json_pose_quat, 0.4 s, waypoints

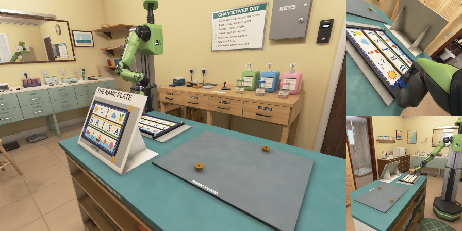R 438 -507 29, 2 -2 -100, 35 -94 2, 18, tips 17 24 107, 17 70 107, 6 43 74, -10 40 66. Base. Camera 1313 -1170 367, -63 71 -32, 75 66 -3
{"arm": {"position": [0.438, -0.507, 0.029], "rotation": [0.011, 0.984, 0.179, 0.009], "gripper": 0.018, "thumb": [0.017, 0.024, 0.107], "index": [0.017, 0.070, 0.107], "middle": [0.006, 0.043, 0.074], "ring": [-0.010, 0.040, 0.066]}, "base": [0.000, 0.000, 0.000]}

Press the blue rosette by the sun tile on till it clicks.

{"arm": {"position": [0.432, -0.488, 0.031], "rotation": [0.003, 0.984, 0.179, 0.001], "gripper": 0.017, "thumb": [0.016, 0.024, 0.106], "index": [0.018, 0.069, 0.107], "middle": [0.006, 0.044, 0.074]}, "base": [0.000, 0.000, 0.001]}
